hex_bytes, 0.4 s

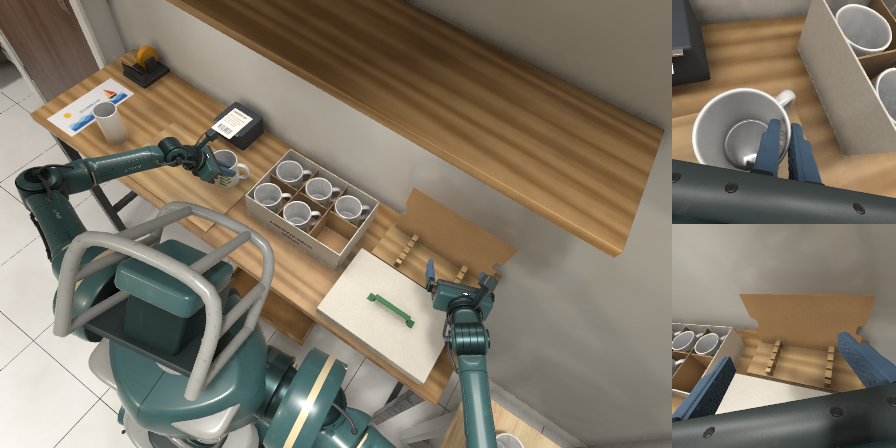R 365 851 392, 18 47 86, 98 0 -21, 110. L -206 1060 788, 59 74 31, 47 0 -88, 10. Base. Camera 1149, 9 86 50, 99 -11 0

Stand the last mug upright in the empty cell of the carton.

800800800800800800000A6B7FF565800800800FFF800800800
